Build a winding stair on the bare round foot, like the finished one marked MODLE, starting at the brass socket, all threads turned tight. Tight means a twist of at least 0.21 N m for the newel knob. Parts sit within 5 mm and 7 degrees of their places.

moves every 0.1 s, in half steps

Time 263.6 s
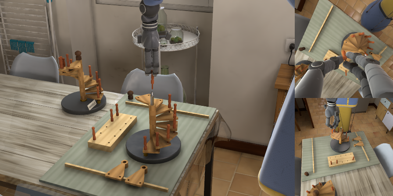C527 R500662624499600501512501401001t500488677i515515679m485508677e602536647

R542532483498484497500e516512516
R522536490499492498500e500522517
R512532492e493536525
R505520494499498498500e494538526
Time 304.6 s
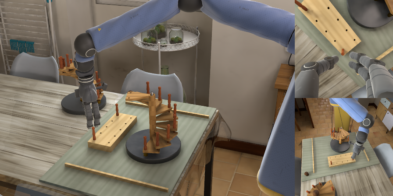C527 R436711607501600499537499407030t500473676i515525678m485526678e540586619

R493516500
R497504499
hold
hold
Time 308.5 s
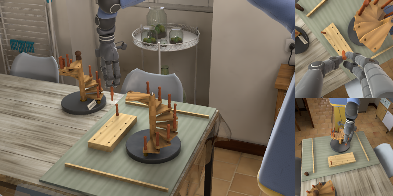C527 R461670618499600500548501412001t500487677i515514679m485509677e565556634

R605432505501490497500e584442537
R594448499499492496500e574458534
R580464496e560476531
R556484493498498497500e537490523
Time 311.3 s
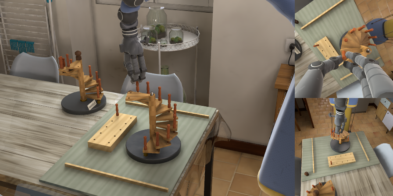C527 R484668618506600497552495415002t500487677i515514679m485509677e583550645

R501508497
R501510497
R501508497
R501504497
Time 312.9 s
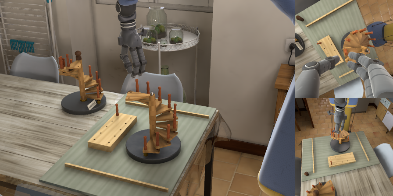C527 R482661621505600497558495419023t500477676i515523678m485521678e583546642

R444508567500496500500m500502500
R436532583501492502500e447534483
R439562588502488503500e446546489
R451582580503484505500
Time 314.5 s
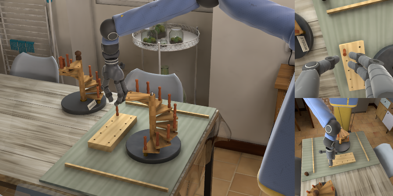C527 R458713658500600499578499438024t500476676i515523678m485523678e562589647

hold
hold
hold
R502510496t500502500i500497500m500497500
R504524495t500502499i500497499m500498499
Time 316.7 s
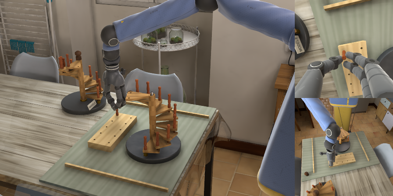C527 R458719657500600500578500438002t500487676i515514679m485508677e561593647

R502450496
R504438492
R509416477500498500500
R514400461500496500500
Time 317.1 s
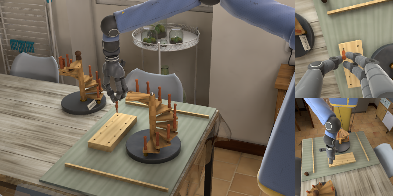C527 R459706656500600500579500438002t500487677i515514679m485508677e564585648

R520388445500494500500
R525384434502492499500e520424486
R528382425501490497500e522422482
R532386420499488498500e522426482
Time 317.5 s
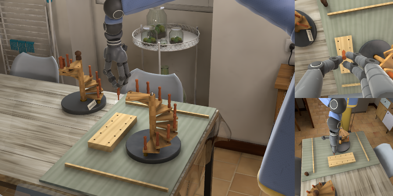C527 R463683643499600501582501443001t500487676i515514679m485508677e571569647

R535392413499488498500
R535398410499490498500
R537406402498490497500
R539420401498490497500e514448478
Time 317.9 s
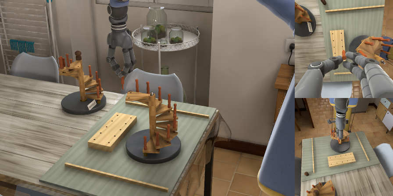C527 R471662625499600501586501450001t500487676i515514679m485508677e577554644

R536442407e513442469
R529462422499496498500e512436460
R520486445e505456468
R514498464e501476480
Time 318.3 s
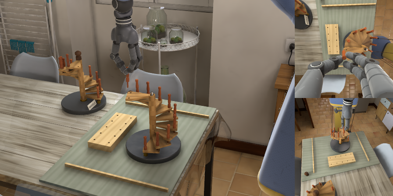C527 R477653609499600501588501453001t500487676i515514679m485508677e581542637

R508506483e497496495
R503506491
hold
hold
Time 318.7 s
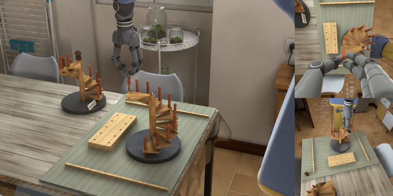C527 R478655607500600500588500453001t500487676i515514679m485508677e581541636

hold
hold
R501498497
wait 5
R502500499
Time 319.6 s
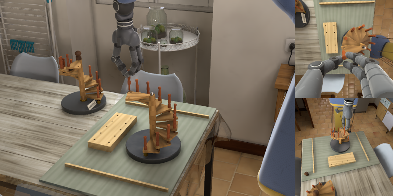C527 R478655607500600500588500453001t500487676i515514679m485508677e581541636

R501502502499500498500
R503504505496500498500
R503506505496500498500
R503506505496500498500
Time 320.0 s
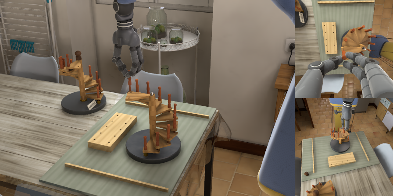C527 R478657608501600498588498453001t500487676i515514679m485508677e581542638

R503508501
R502508499
R502508499499500498500
R502508499
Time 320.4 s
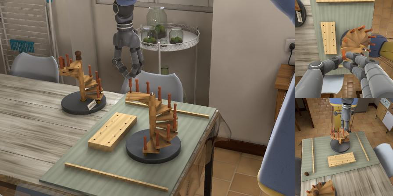C527 R478658609502600496588496453001t500487676i515514679m485508677e581544639

R501510497
R501510497
R499510496
R499510496
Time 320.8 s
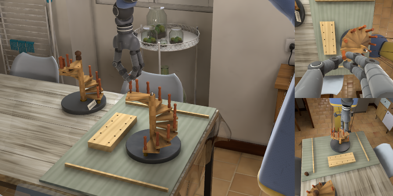C527 R478661609502600496588496453001t500487676i515514679m485508677e580545639

R500510493
R501508494
R499508496
R499508496503500501500
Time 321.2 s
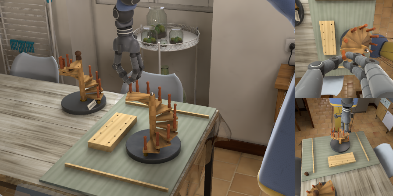C527 R478664609502600496588496453001t500487676i515514679m485508677e579547640

R499508491506500498500
R499506488508500497500
R499502491506500498500
hold
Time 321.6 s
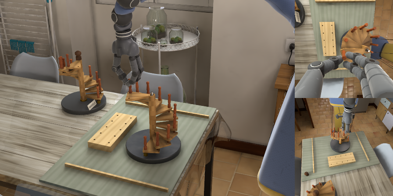C527 R478665607504600500588497453001t500487676i515514679m485508677e576546637

hold
hold
R499498496500496500500t500501499i500497499
R499498496500492500500t500499500i500501500
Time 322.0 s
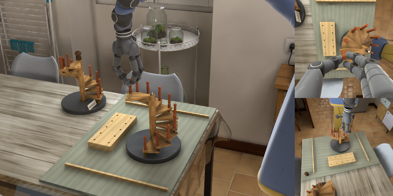C527 R478665608504600500589497454002t500486676i515514679m485508677e576546637

R501496494500490500500t500498500i500502500m500502500
R502494496500490500500t500497500i500503500m500504500
R502484496t500496500i500504500m500505500
R501470497t500492500i500508500m500511501
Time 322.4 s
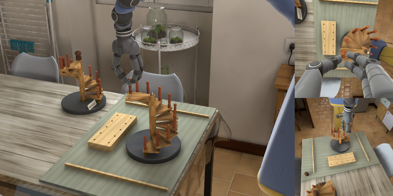C527 R478663607504600500591497459010t500482677i515518679m485512677e577545637

R501458497t500485500i500515500m500519501e505480487
R499456503t500482500i500517499m500522501e507478485
R498468526
R497482553500496500500
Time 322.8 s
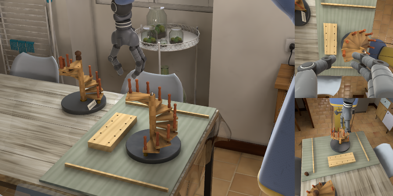C527 R478656611504600500591497459047t500464677i515534678m485533678e579541635

R494504587500490500500
R493520609500484500500
R492534619501478502500
R492540619501470502500
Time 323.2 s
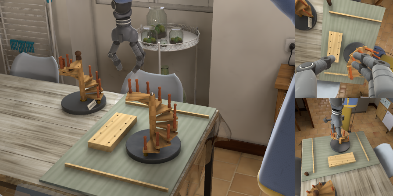C527 R476662635503600500596497472050t500463677i515536678m485535678e581544639

R494548618501466502500e495546532
R493556614502464503500e491558536
R493564614502464503500e491574543
R493568614501464502500e487578538
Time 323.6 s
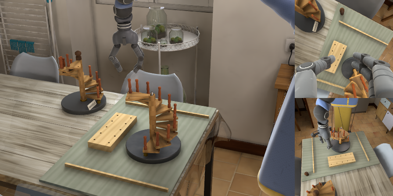C527 R475674659502600500600498498050t500463677i515536678m485535678e580554646

R494570608501466502500e483584536
R493574607502464503500e480584531
R494578604502464503500e478592527
R494580601502464503500e471596522
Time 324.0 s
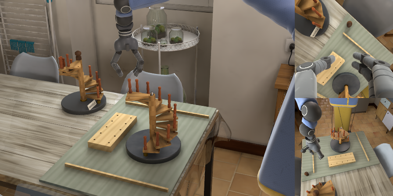C527 R474690682501600500597499523050t500463677i515536678m485535678e577571652

R495586598501466502500e467606515
R494588597501466502500e459604504
R493594592502468503500e454612497
R493588585502472503500e449616486
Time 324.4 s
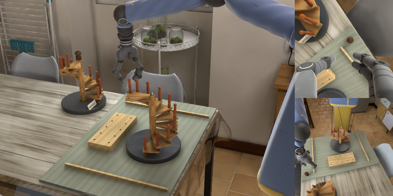C527 R473710703501600499589500546050t500463677i515536678m485535678e570591654

R495582571502480503500e447618476
R496568554504488502500e452600472
R498550533
R498532518503498501500
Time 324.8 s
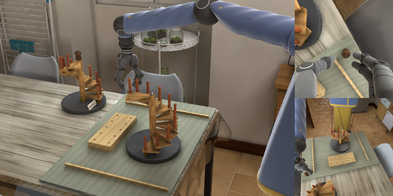C527 R473723714500600499585500552050t500463677i515536678m485535678e562609651

R500516507
R500508500
R503504498
hold
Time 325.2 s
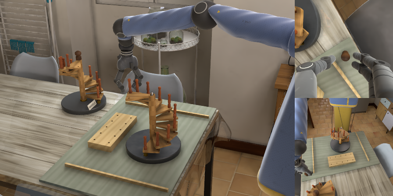C527 R472725715500600500585500553050t500463677i515536678m485535678e560612649

hold
hold
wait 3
R507496495
hold
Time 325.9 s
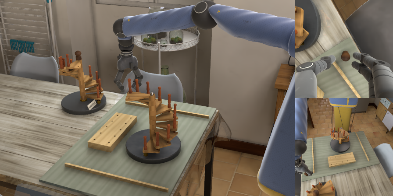C527 R472725715500600500585500553050t500463677i515536678m485535678e560612649

hold
hold
R507506495t500504500i500497500m500497500
R509518496t500503499i500499500m500499500
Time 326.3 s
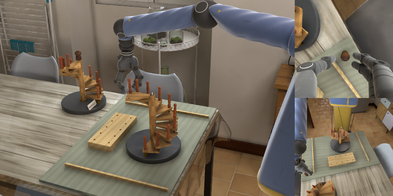C527 R473726715500600500585500553047t500465677i515535678m485534678e560612650

R509530496t500504499i500497500m500497500
R507532495t500501500i500500501m500500501
R505528497t500503500i500498500m500498500
R502522496t500500501i500498500
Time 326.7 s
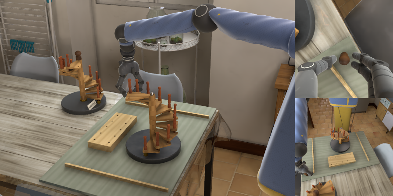C527 R474733715500600500585500553043t500468676i515533678m485533678e561616650

R502510496t500502500m500497500
Rt500499500m500499500
R505496497t500499500
hold
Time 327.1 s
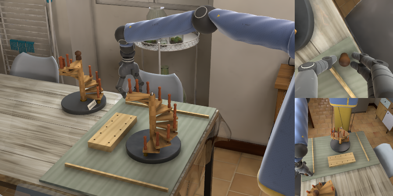C527 R473734715500600500585500553042t500467676i515532678m485531678e560618650

Rt500504500i500496500m500496500
Rt500512500i500488500m500488500
Rm500488500
Rt500512500i500488500m500488500
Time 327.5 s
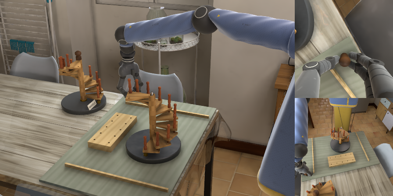C527 R473735715500600500585500553024t500477676i515523678m485522678e560618650

Rt500502500i500499500m500498500
Rt500505498i500496498m500496498
Rt500509496i500493497m500493497
Rt500511496i500491497m500492497
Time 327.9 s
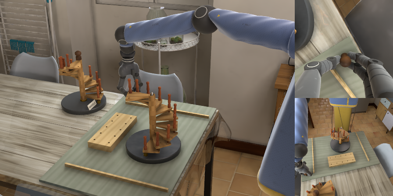C527 R473735715500600500585500553015t500481676i515519677m485518677e560618650

R504494495
R504484495m500492498
R504470495
R509456484500498500500
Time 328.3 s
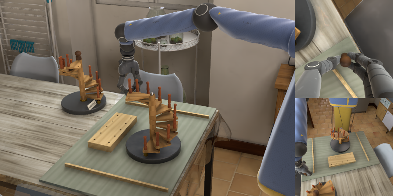C527 R473731715500600500585500553014t500482676i515519677m485517678e561615650

R515444468500496500500
R519428450500490500500
R524414433500480500500
R527406419499466498500
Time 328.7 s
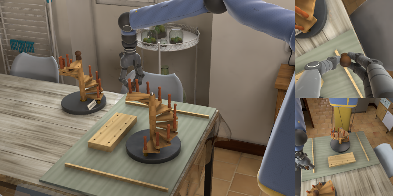C527 R476718706500600501581500559014t500482676i515519677m485517678e573599658

R526404411499456498500
R527406409497450499500
R530408406496446498500
R532414405498446497500
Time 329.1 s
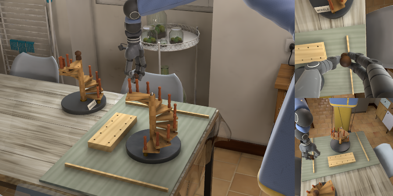C527 R483697685499600501551500586014t500482676i515519677m485517678e585579661

R530414402499444498500
R530416399499444498500
R531418396498444497500
R531424394498444497500
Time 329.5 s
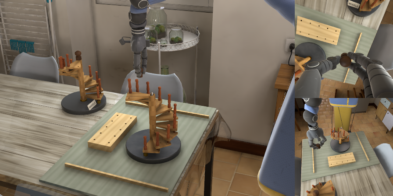C527 R489680665499600501514499599014t500482676i515519677m485517678e594562659

R533428392498444497500
R533432390498444497500
R536438386498444497500
R536448383498444497500
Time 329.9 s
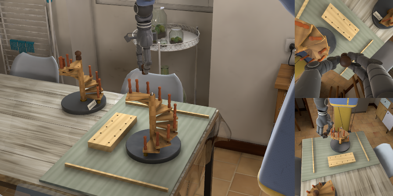C527 R495668645499600501479499598014t500482676i515519677m485517678e600549655

R535454379498446497500
R536466376498450497500e505456472
R535480379497458499500e501450463
R530496392497472499500e495462467
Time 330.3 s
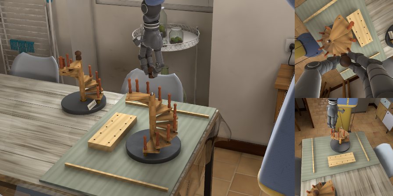C527 R503661617499600501444498583014t500482676i515519677m485517678e603538648

R525508410497482499500
R517516437496490498500
R512516460
R506510477
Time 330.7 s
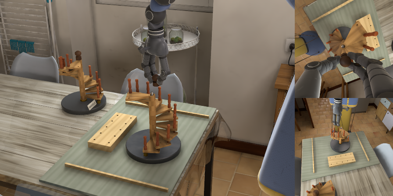C527 R506664606500600500439500579014t500482676i515519677m485517678e601536646

R503504483500500500500
R500500490500500500500
hold
R501498497
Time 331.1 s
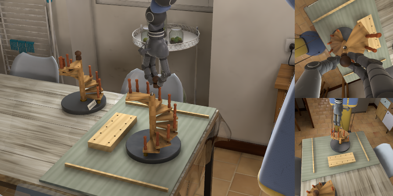C527 R506665605500600500439500579014t500482676i515519677m485517678e600536646

hold
hold
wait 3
R496498498
hold
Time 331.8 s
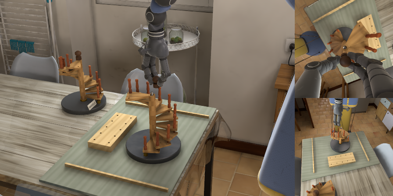C527 R506665605500600500439500579014t500482676i515519677m485517678e600536646

hold
hold
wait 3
R499498496
R497500492503500501500
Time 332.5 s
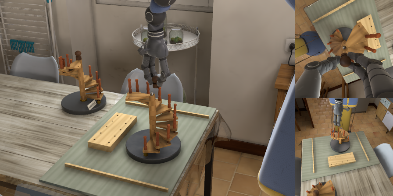C527 R506665605500600500439500579014t500482676i515519677m485517678e599536646

R494500487
R493500486504500502500
R492500488504500502500
R493500490
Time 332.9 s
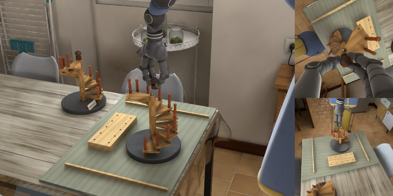C527 R504666603499600502439498579014t500482676i515519677m485517678e597536644

R493502490503500501500
R494504487504500502500
R494504487
R495502489503500501500
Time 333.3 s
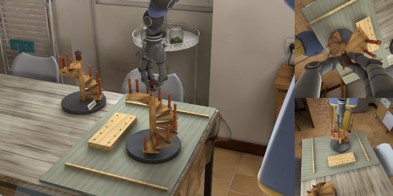C527 R503667602498600504439496579014t500482676i515519677m485517678e595536642

R493502490503500501500
R493504490
R497508492501500502500
R499508496
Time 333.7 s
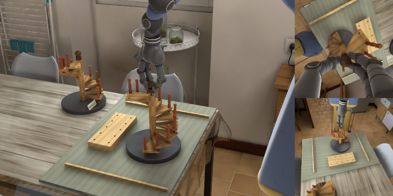C527 R502668600498600505439494579014t500482676i515519677m485517678e592537641

R501508497
R501508497
R501510497m500492497
R501506497
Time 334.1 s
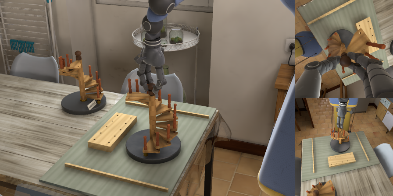C527 R502671600498600505439494579014t500482676i515519677m485517678e592538642

hold
hold
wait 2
R499500496502504499500
R499498496502518499500
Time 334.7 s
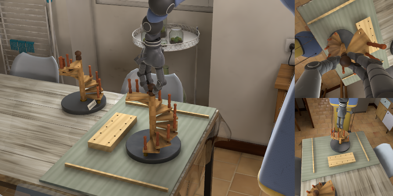C527 R502671600498600505439494579014t500482676i515519677m485517678e591538642

R499496496500538500500e493506500
R499498496500562500500
R498498494500580500500
R497498495500592500500
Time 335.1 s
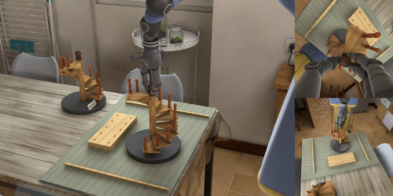C527 R501671600501600506476495597014t500482676i515519677m485517678e589540642

R497496495500600500500e485528510
R496498498500604500500
R496498498502606499500
R496498498502604499500
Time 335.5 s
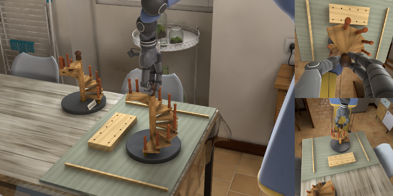C527 R500671600505600504549495587014t500482676i515519677m485517678e587547645

R496498498500602500500e494532519
R499498498500602500500
R500496500500602500500
R498498501500602500500e505538525
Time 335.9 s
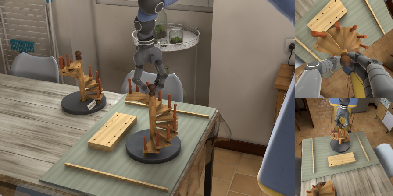C527 R500671601506600500592494540014t500482676i515519677m485517678e587553650

R500498500500604500500
R500498500500604500500
R503498501499600498500e511534526
R503498501499598498500
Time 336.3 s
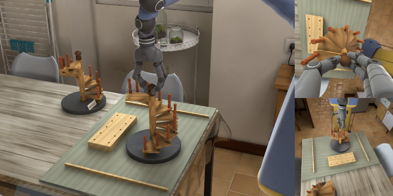C527 R500671602504600495591494459014t500482676i515519677m485517678e589560655

R504498499500598500500
R504498499500598500500e514532524
R503498498500600500500
R503498498499598498500
